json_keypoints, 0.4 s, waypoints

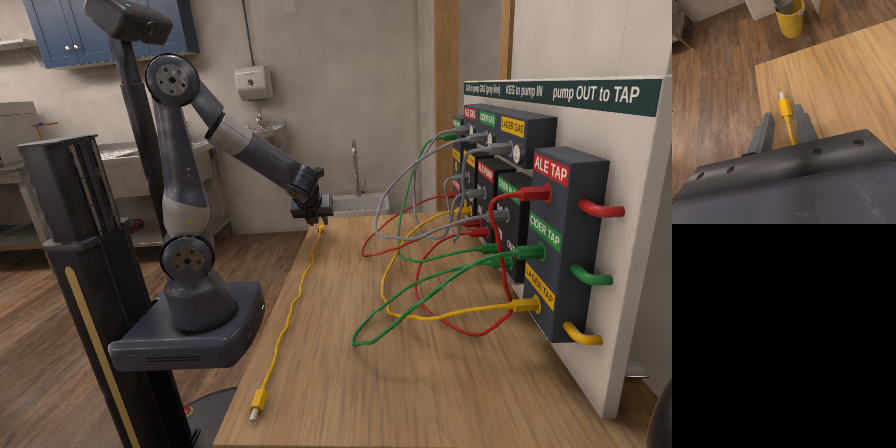R 326 268 45, 2 71 -70, 100 -2 1, 31. Base. Camera 488 -758 404, -10 94 -34, 99 7 -10
{"arm": {"points": [323.4, 182.7, 129.0, 300.6, 269.0, 44.9, 351.2, 267.7, 45.2]}, "base": [0.0, 0.0, 0.000]}

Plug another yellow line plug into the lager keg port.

{"arm": {"points": [324.5, 200.5, 101.7, 300.9, 285.8, 16.8, 351.5, 285.0, 17.1]}}
